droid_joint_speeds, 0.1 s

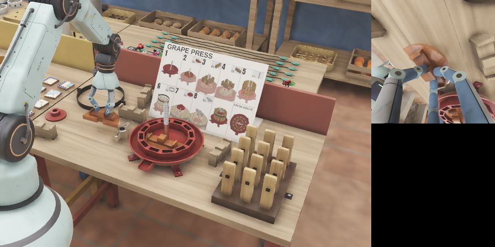R joints -7 39 92 1 54 65, 477 70 98, -21 0 -98, 51 -85 -11, 18, tips 0 -22 146, 8 4 145, -16 10 146. Torso joints 291. Base. Camera -554 -740 946, 74 35 -58, 43 -90 2

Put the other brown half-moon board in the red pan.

[0.42, 0.12, -0.58, -0.05, 0.46, -0.34, 0.98, 0.000, 0.000, 0.000, 0.000, 0.000, 0.000, 0.000, 0.000, 0.000, 0.000, 0.000, 0.000, 0.00]
